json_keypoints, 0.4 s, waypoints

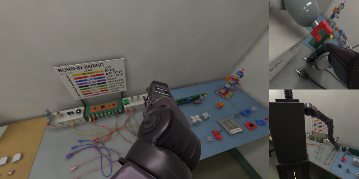R 168 -584 12, 7 -8 -99, -68 -74 1, 6, tips 12 31 104, 21 49 106, 5 50 105, -8 34 51, -18 34 46. Base. Head -60 46. Camera 90 -73 794, 35 -60 -72, -87 -50 0
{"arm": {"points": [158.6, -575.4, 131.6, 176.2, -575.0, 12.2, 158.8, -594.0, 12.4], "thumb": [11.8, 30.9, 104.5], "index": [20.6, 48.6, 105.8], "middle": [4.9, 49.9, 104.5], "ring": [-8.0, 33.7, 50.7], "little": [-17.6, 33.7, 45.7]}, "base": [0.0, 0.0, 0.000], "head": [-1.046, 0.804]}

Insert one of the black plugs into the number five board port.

{"arm": {"points": [161.9, -571.4, 150.6, 178.3, -571.9, 31.4, 164.7, -586.6, 31.2], "thumb": [15.4, 48.9, 97.5], "index": [18.1, 37.9, 101.5], "middle": [5.3, 43.2, 101.8], "ring": [-8.0, 34.2, 48.1], "little": [-17.6, 34.3, 43.7]}, "base": [0.2, 0.1, 0.000], "head": [-1.044, 0.805]}
